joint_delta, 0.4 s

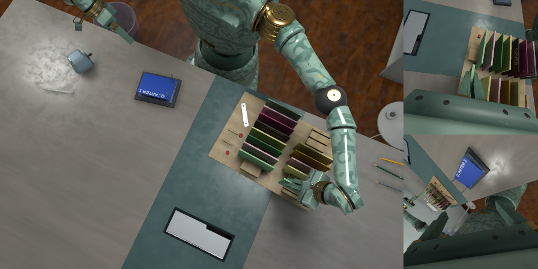R joints 86 65 -48 122 -89 103 -138, 415 -189 986, -12 62 -77, -28 -77 -57, 110. L joints 116 68 -105 36 -97 133 -161, 504 574 914, 7 -60 -79, -99 -11 0, 4. Torso joints 184. Base. Camera 765 430 1991, -20 -17 -96, -59 81 -2

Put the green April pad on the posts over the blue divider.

R500500500499500500500500 L578521517673464562691496 B500500500
